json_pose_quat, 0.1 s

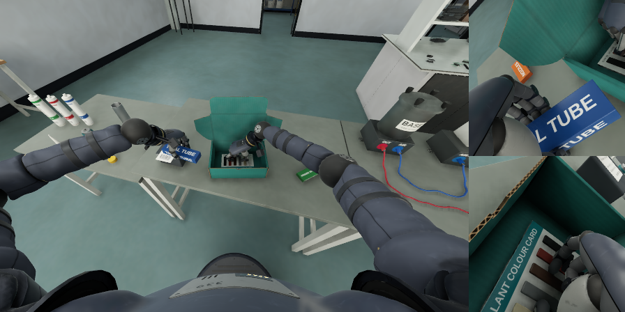R 593 -14 9, 0 0 -100, -1 100 0, 21, tips 16 21 107, 17 70 108, 6 45 63, -10 43 56, -22 42 51. L 540 218 150, 0 0 -100, -93 37 0, 40, tips 16 -18 124, 21 -73 125, 4 -73 125, -12 -74 121, -28 -74 110. Base. Head 0 52. Camera 125 0 641, 62 0 -78, 0 -100 0
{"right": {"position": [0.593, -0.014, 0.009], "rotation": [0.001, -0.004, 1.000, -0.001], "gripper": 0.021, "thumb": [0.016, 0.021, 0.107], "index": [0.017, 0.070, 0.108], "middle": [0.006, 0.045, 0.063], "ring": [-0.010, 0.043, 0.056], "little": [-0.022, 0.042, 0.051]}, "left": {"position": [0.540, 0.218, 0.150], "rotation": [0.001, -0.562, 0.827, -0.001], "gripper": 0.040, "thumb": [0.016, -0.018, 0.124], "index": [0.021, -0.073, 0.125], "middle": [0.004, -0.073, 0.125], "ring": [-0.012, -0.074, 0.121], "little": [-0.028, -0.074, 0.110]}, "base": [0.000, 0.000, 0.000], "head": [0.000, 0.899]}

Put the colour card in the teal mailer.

{"right": {"position": [0.593, -0.014, 0.007], "rotation": [0.000, -0.004, 1.000, -0.001], "gripper": 0.026, "thumb": [0.015, 0.018, 0.106], "index": [0.016, 0.074, 0.108]}, "left": {"gripper": 0.025, "thumb": [0.016, -0.028, 0.123], "index": [0.021, -0.068, 0.124], "middle": [0.004, -0.071, 0.124], "ring": [-0.012, -0.073, 0.121]}, "head": [0.001, 0.896]}
